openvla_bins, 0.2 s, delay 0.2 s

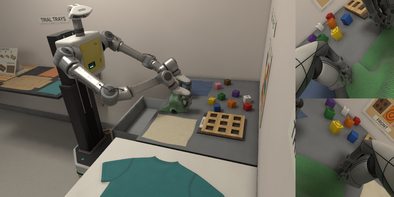R 235 47 1378, 11 88 47, 97 1 -24, 0, tips 18 45 134, 26 56 136, 6 53 135, -11 55 131. L 255 -29 1526, 6 87 48, -88 -18 43, 0, tips 17 -42 135, 25 -55 136, 7 -54 136, -11 -55 132. Base. Camera 1528, -11 -88 -47

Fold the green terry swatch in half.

129 131 129 128 128 128 1 128 128 128 128 128 128 128 128 128 128 128 128 128 130 129 128 128 128 0 128 126 128 128 128 128 128 128 128 128 128 128 128 128 128
